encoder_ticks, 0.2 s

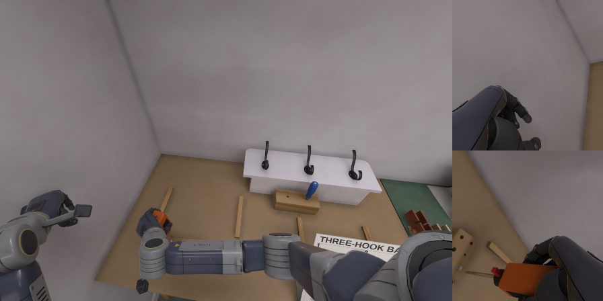R joints -19 32 -64 74 -20 -68 18, 439 148 1044, 52 -35 -78, 55 84 -1, 36, tips 6 20 124, 22 69 125, 4 71 125, -12 67 121, -28 67 109. L joints 81 12 -59 128 8 -82 6, 434 345 1217, 24 9 -97, -91 -33 -26, 13, tips 15 -27 124, 15 -67 126, 6 -43 74, -10 -41 66, -22 -39 60. Torso joints 844. Base. Camera 113 -14 1707, 69 -14 -71, -20 -98 0
1828,2408,1323,2887,1822,1274,2258,36,6,20,124,22,69,125,4,71,125,-12,67,121,-28,67,109,2968,2184,1373,3506,2140,1119,2113,13,15,-27,124,15,-67,126,6,-43,74,-10,-41,66,-22,-39,60,844,0,0,2048

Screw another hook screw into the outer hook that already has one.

1846,2400,1334,2898,1850,1294,2247,21,17,59,111,20,47,118,4,57,120,-12,64,121,-28,66,109,2968,2183,1372,3506,2140,1120,2113,14,15,-26,124,15,-66,125,6,-44,74,-10,-41,66,-21,-39,60,844,0,0,2048
